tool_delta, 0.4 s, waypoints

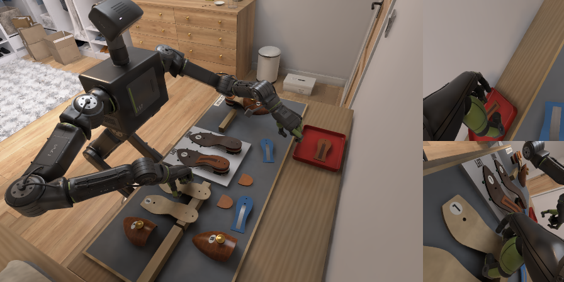R -132 742 533, 32 93 -17, 42 2 91, 29, tips 16 17 108, 16 78 108, 6 45 63, -11 43 56, -22 42 51. L 279 673 698, 34 94 -8, -54 26 80, 28, tips 16 -17 107, 16 -77 107, 6 -43 74, -10 -40 65, -22 -39 59. Base. Camera 775, -3 69 72, 100 5 0

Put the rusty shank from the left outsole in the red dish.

R500500500500500500485t501512497i502487496m500500500r500500500l500500500 L580541471501504535500t500500500i500500500m500500500r500500500l500500500 B500500500
